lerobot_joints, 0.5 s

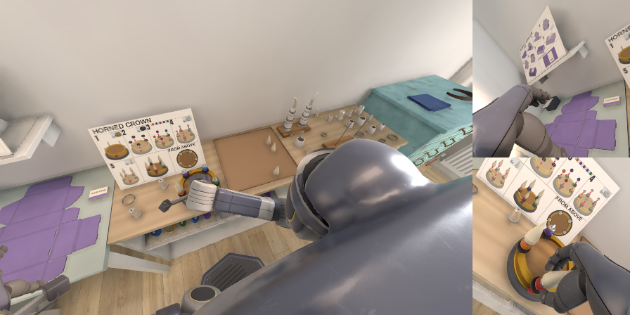R joints 48 18 -92 116 -14 -96 57, 401 -92 110, 1 0 -100, 97 -24 0, 32, tips 14 23 124, 24 70 125, 6 71 125, -10 41 62, -22 40 56. L joints -81 29 126 141 22 -66 -43, 400 329 264, 54 17 -83, -79 -24 -56, 96, tips 15 12 123, 21 -106 124, 4 -106 125, -13 -107 122, -28 -104 102. Torso joints 621. Base. Head -37 52. Camera 93 -46 696, 50 -37 -78, -60 -80 0
{"right_j1.pos": 48.4, "right_j2.pos": 17.9, "right_j3.pos": -92.1, "right_j4.pos": 116.3, "right_j5.pos": -14.2, "right_j6.pos": -96.0, "right_j7.pos": 57.1, "right_grip.pos": 33, "right_thumb_x.pos": 14.3, "right_thumb_y.pos": 23.3, "right_thumb_z.pos": 124.1, "right_index_x.pos": 24.2, "right_index_y.pos": 70.0, "right_index_z.pos": 125.1, "right_middle_x.pos": 6.0, "right_middle_y.pos": 70.6, "right_middle_z.pos": 124.6, "right_ring_x.pos": -10.1, "right_ring_y.pos": 40.8, "right_ring_z.pos": 62.3, "right_little_x.pos": -21.7, "right_little_y.pos": 39.7, "right_little_z.pos": 56.5, "left_j1.pos": -80.8, "left_j2.pos": 29.0, "left_j3.pos": 126.3, "left_j4.pos": 141.1, "left_j5.pos": 21.8, "left_j6.pos": -66.0, "left_j7.pos": -43.4, "left_grip.pos": 100, "left_thumb_x.pos": 15.0, "left_thumb_y.pos": 12.0, "left_thumb_z.pos": 123.1, "left_index_x.pos": 21.1, "left_index_y.pos": -105.7, "left_index_z.pos": 124.2, "left_middle_x.pos": 4.0, "left_middle_y.pos": -106.2, "left_middle_z.pos": 125.3, "left_ring_x.pos": -12.5, "left_ring_y.pos": -106.9, "left_ring_z.pos": 121.5, "left_little_x.pos": -28.1, "left_little_y.pos": -104.4, "left_little_z.pos": 102.2, "t1.pos": 621.2, "forward.pos": 0.0, "left.pos": 0.0, "turn_left.pos": 0.0, "pan.pos": -36.8, "tilt.pos": 51.6}

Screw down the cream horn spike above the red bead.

{"right_j1.pos": 66.7, "right_j2.pos": 31.2, "right_j3.pos": -103.8, "right_j4.pos": 119.4, "right_j5.pos": 12.7, "right_j6.pos": -76.2, "right_j7.pos": 31.4, "right_grip.pos": 33, "right_thumb_x.pos": 14.6, "right_thumb_y.pos": 23.5, "right_thumb_z.pos": 124.2, "right_index_x.pos": 24.2, "right_index_y.pos": 70.1, "right_index_z.pos": 125.0, "right_middle_x.pos": 6.0, "right_middle_y.pos": 69.6, "right_middle_z.pos": 125.6, "right_ring_x.pos": -10.1, "right_ring_y.pos": 41.1, "right_ring_z.pos": 65.4, "right_little_x.pos": -21.0, "right_little_y.pos": 39.7, "right_little_z.pos": 59.2, "left_j1.pos": -80.8, "left_j2.pos": 29.0, "left_j3.pos": 126.2, "left_j4.pos": 141.1, "left_j5.pos": 21.8, "left_j6.pos": -66.0, "left_j7.pos": -43.4, "left_grip.pos": 100, "left_thumb_x.pos": 15.0, "left_thumb_y.pos": 12.0, "left_thumb_z.pos": 123.1, "left_index_x.pos": 21.1, "left_index_y.pos": -105.7, "left_index_z.pos": 124.2, "left_middle_x.pos": 4.0, "left_middle_y.pos": -106.2, "left_middle_z.pos": 125.3, "left_ring_x.pos": -12.5, "left_ring_y.pos": -106.9, "left_ring_z.pos": 121.5, "left_little_x.pos": -28.1, "left_little_y.pos": -104.4, "left_little_z.pos": 102.2, "t1.pos": 621.2, "forward.pos": 0.1, "left.pos": -0.1, "turn_left.pos": 0.0, "pan.pos": -36.7, "tilt.pos": 51.6}
